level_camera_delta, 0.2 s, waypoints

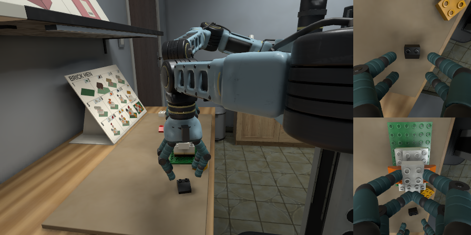R 11 244 636, 5 100 0, 100 -5 -8, 24, tips 19 -19 129, 19 21 131, -19 4 125, -19 -5 125. L 5 283 451, 0 100 0, 99 0 13, 46, tips 18 31 131, 19 -31 131, -19 -30 131, -19 31 131. Base. Camera 1157, -1 32 95, 100 4 0

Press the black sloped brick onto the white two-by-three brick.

R501501502500500500485t500540473i500445446m500463461r500538461 L500500501500500500499t500500499i500500500m500500500r500500500 B500500500
